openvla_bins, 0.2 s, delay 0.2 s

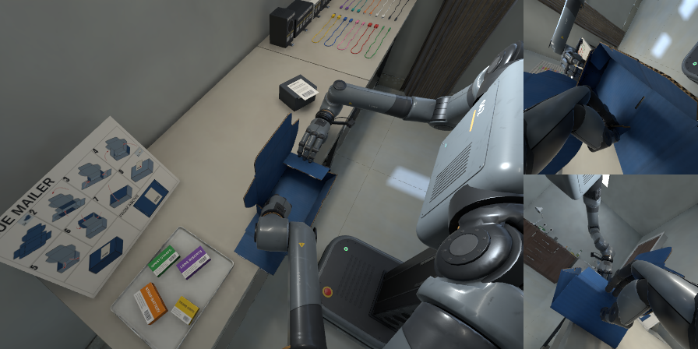R 165 -59 858, -34 91 24, -37 11 -92, 30, tips 17 24 123, 26 69 125, 6 72 125, -15 70 121. L 29 129 783, -32 32 89, -54 71 -45, 1, tips 16 -29 123, 23 -44 123, 6 -49 124, -13 -51 121. Base. Camera 1565, -4 -55 -84

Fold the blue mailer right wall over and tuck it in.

128 128 128 128 128 128 40 128 128 128 128 128 128 128 128 128 128 128 128 127 129 126 128 128 128 59 129 135 128 129 117 128 128 118 128 127 118 128 128 128 128
